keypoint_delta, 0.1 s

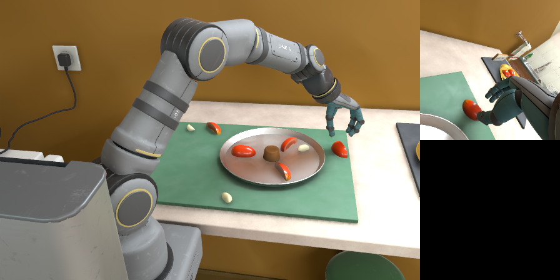R 288 509 871, 0 100 0, 99 0 15, 30, tips 13 18 105, 17 61 106, 3 61 106. Base. Camera 1461, -3 51 86, 100 5 0

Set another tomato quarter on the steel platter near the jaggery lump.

R499509501496501498505501500t500500500i500500500m500500500 B500500500
